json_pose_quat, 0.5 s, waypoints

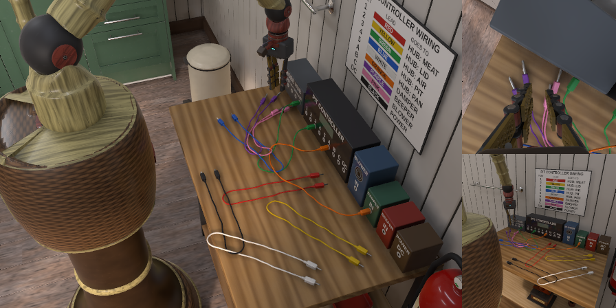R 679 270 91, 3 -6 -100, 54 -84 7, 22. Base. Camera 160 -952 1088, 19 68 -71, 96 -29 -3
{"arm": {"position": [0.679, 0.270, 0.091], "rotation": [0.032, 0.959, 0.280, 0.006], "gripper": 0.022}, "base": [0.000, 0.000, 0.000]}

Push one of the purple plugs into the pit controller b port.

{"arm": {"position": [0.676, 0.302, 0.051], "rotation": [0.035, 0.943, 0.329, 0.011]}, "base": [0.000, 0.000, 0.001]}
